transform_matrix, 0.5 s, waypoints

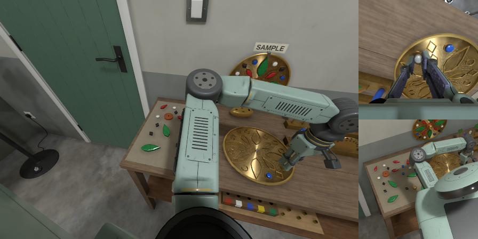R 632 -244 827, -1 0 -100, -53 85 1, 17. Base. Camera 231 33 1305, 65 29 -70, 41 -91 0
matrix: -0.848 -0.530 -0.006 0.632 -0.530 0.848 0.002 -0.244 0.004 0.005 -1.000 0.827; gripper: 0.017
base: 0.000 0.000 0.000

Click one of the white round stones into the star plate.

matrix: -0.848 -0.530 -0.004 0.633 -0.530 0.848 0.001 -0.248 0.003 0.003 -1.000 0.826; gripper: 0.008
